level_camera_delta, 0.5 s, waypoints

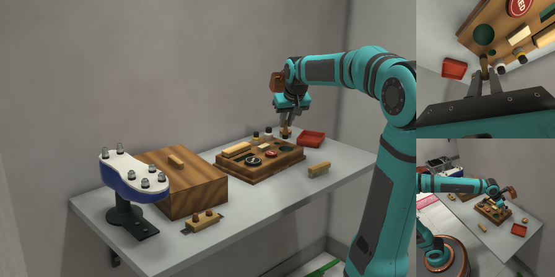R 252 519 1383, -9 90 42, -97 1 -23, 16. Camera 640, -1 38 92, 100 2 0

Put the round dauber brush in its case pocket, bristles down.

R474513505500499501494
